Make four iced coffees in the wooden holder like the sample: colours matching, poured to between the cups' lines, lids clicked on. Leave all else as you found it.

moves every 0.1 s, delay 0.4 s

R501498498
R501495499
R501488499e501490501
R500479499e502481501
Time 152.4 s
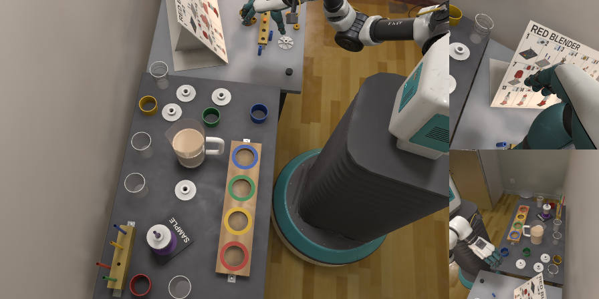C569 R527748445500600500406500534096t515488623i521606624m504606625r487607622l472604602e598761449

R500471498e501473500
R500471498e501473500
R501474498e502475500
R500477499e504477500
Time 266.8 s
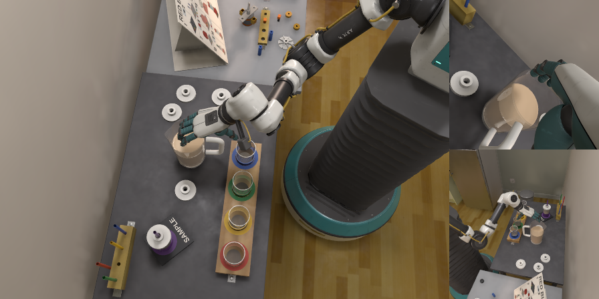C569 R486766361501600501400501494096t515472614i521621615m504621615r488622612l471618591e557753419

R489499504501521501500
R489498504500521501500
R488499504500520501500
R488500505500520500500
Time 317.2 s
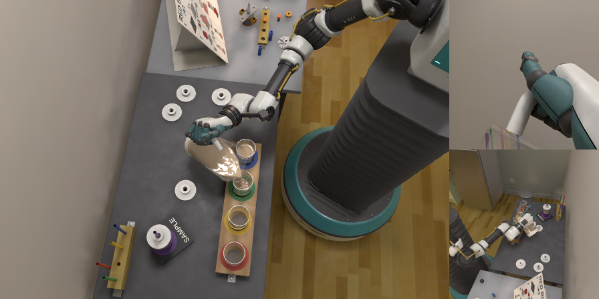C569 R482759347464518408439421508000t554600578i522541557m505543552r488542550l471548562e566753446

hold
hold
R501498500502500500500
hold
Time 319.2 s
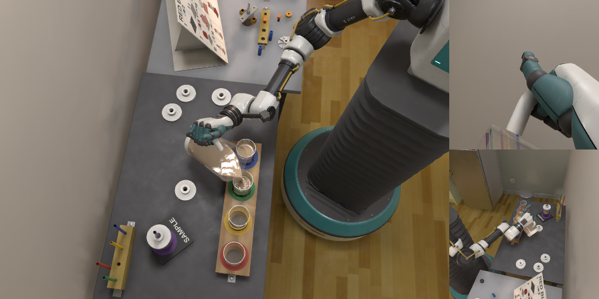C569 R483759346464519409441420507000t554600578i522541557m505543552r488542550l471548562e567753446

R502497499502500501500
hold
R502497499503500500500
hold
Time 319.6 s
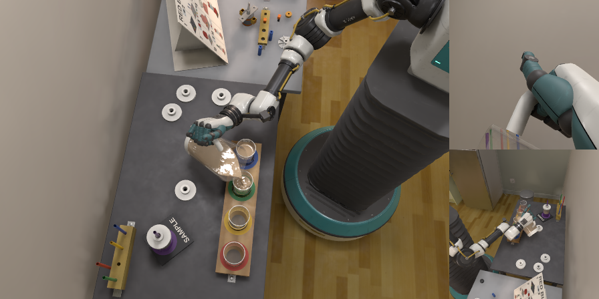C569 R483758346463519409442419506000t554600578i522541557m505543552r488542550l471548562e567753446

hold
R501498500502500501500
R501497499
hold
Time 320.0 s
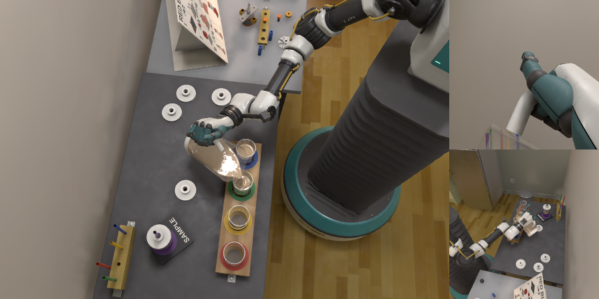C569 R483758346463520409442419505000t554600578i522541557m505543552r488542550l471548562e567753446

hold
R500500502500500498500
R497502504498500495500
R495505505496500493500
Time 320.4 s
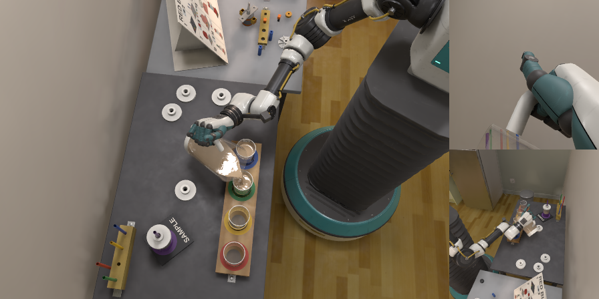C569 R483758346463521409443418505000t554600578i522541558m505543552r488542550l471548562e567753446

R495505505494500492500
R496506504494500492500
R496505504494500492500r500501498
R497504503496500493500
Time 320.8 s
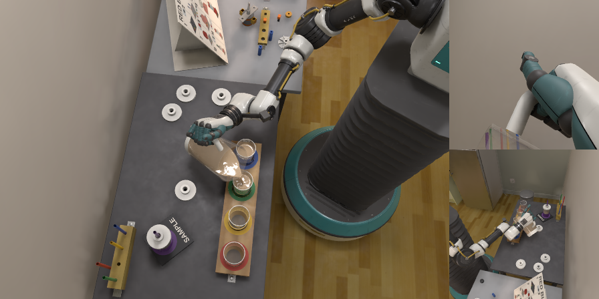C569 R482759347464519409440420507000t554600578i522541558m505543552r488542550l471548562e567753446

R498502502497500495500
R499500501499500497500
hold
hold
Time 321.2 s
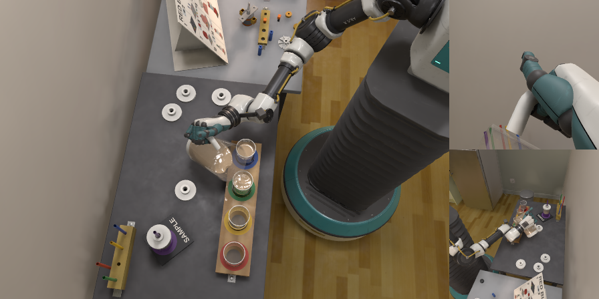C569 R481761348465515407433427513000t554600578i522541558m505543552r488542550l471548562e567754444

hold
hold
R501498500
hold
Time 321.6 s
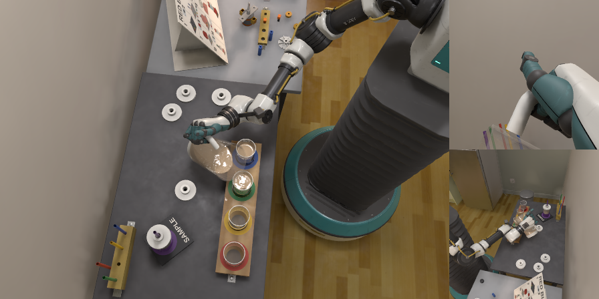C569 R480762349466513407430431516000t554600578i522541557m505543552r488542550l471548562e567754444

hold
hold
hold
hold
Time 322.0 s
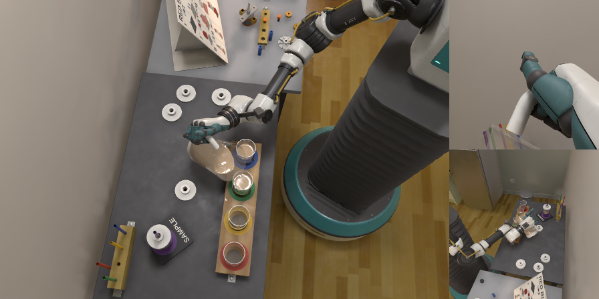C569 R480762349466513407430430516000t554600578i522541557m505543552r488542550l471548562e567754444

hold
hold
hold
hold
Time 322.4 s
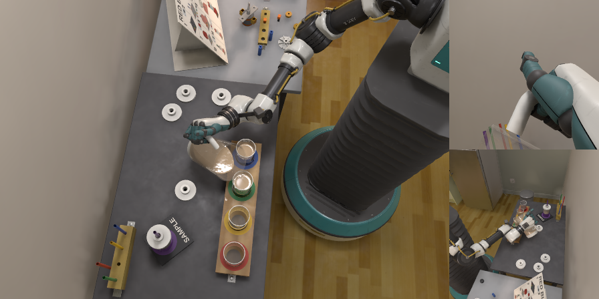C569 R480762349466513407430430516000t554600578i522541557m505543552r488542550l471548562e567754444

hold
hold
hold
hold
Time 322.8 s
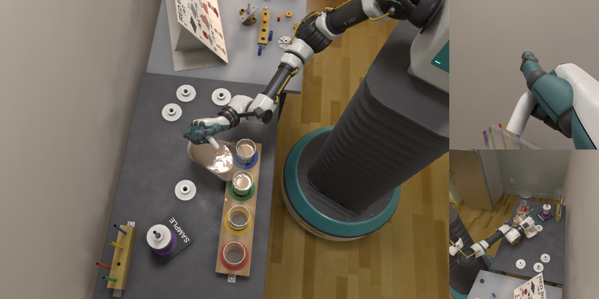C569 R480762349466513407430430516000t554600578i522541557m505543552r488542550l471548562e567754444

hold
hold
hold
hold
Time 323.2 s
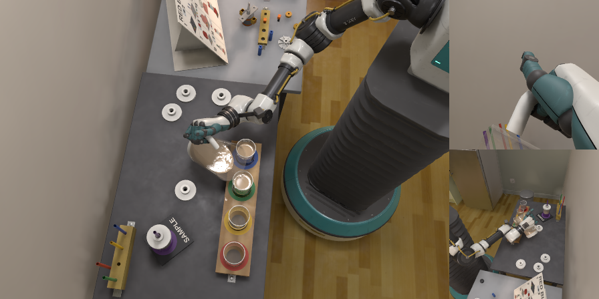C569 R480762349466513407430430516000t554600578i522541557m505543552r488542550l471548562e567754444

hold
hold
hold
hold
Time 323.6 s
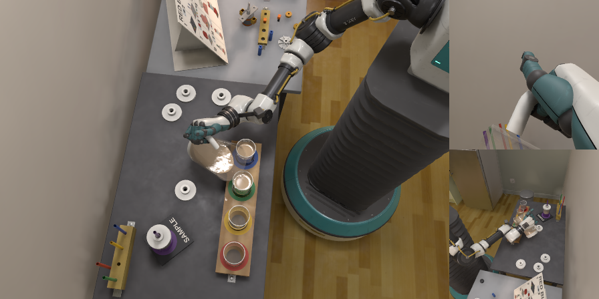C569 R480762349466513407430430516000t554600578i522541557m505543552r488542550l471548562e567754444

hold
hold
hold
hold
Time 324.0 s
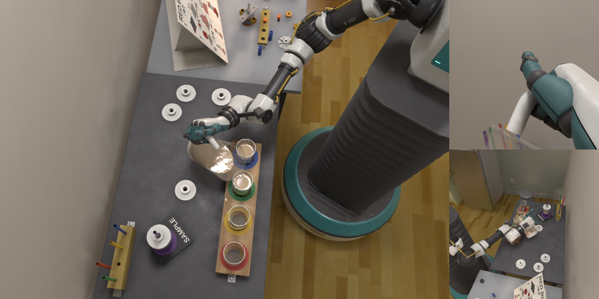C569 R480762349466513407430430516000t554600578i522541557m505543552r488542550l471548562e567754444

hold
hold
hold
hold
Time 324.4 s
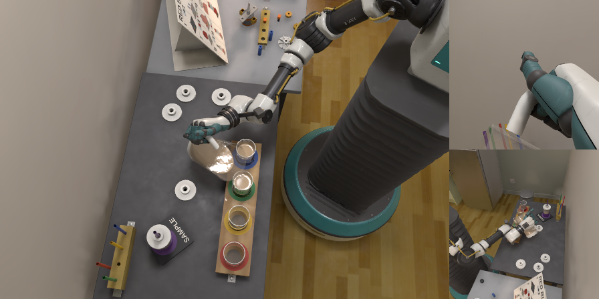C569 R480762349466513407430430516000t554600578i522541557m505543552r488542550l471548562e567754444

hold
hold
hold
R501496498
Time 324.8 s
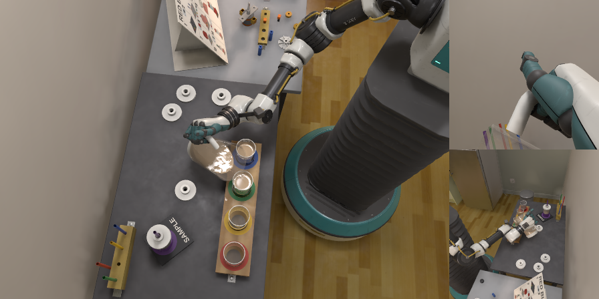C569 R480762349466513407430430516000t554600578i522541557m505543552r488542550l471548562e567754444

R500494496
R498491492
R496489488502499501500
R495490482502498501500
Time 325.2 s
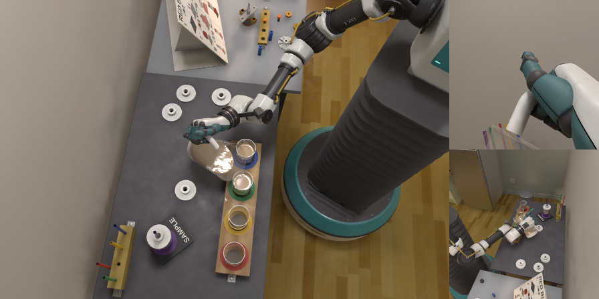C569 R480762349466513407430430516000t554600578i522541557m505543552r488542550l471548562e567754444

R495492477503498502500
R498494471
R501496467502500501500
R503499465502501501500
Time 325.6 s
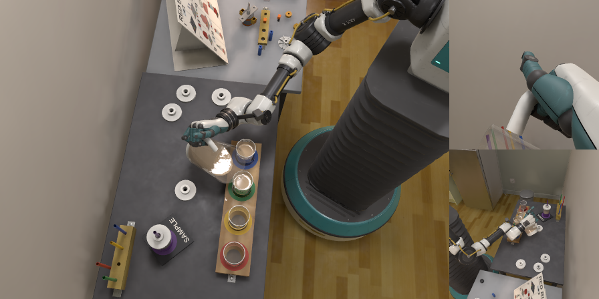C569 R479759345467513407431430515000t554600578i522541557m505543552r488542549l471548562e566754442

R503499466502502501500
R502499472502502501500
R502499478
R502499487502501502500
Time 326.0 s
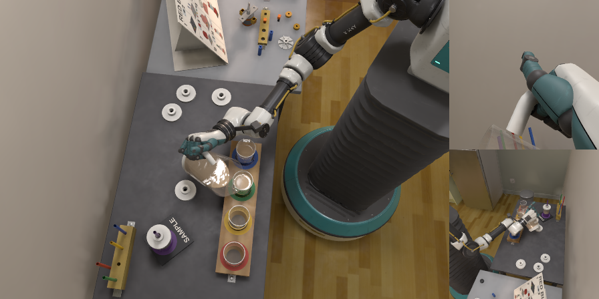C569 R478758336468513406432428513000t554600578i522541557m505543552r488542549l471548562e567757431

R502498494503500502500
R503496498504500503500
R503496498505500504500
R504496497506500504500
